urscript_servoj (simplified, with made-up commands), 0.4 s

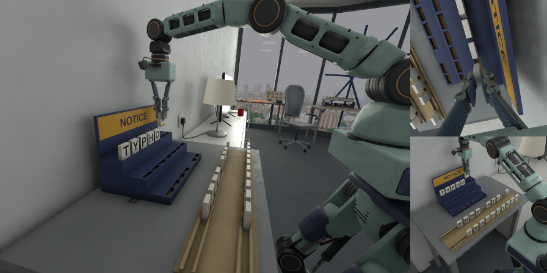R joints 6 60 -9 41 8 81 -101, 695 -107 192, -1 0 -100, 100 -2 -1, 11. Torso joints 373. Base. Camera 392 544 312, 18 -94 -28, -98 -21 6
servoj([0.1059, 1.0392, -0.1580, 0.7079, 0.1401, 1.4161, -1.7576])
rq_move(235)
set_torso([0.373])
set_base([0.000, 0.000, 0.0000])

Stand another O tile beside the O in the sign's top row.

servoj([0.1043, 1.0656, -0.1503, 0.7762, 0.1380, 1.3219, -1.7614])
rq_move(255)
set_base([0.000, 0.000, -0.0001])
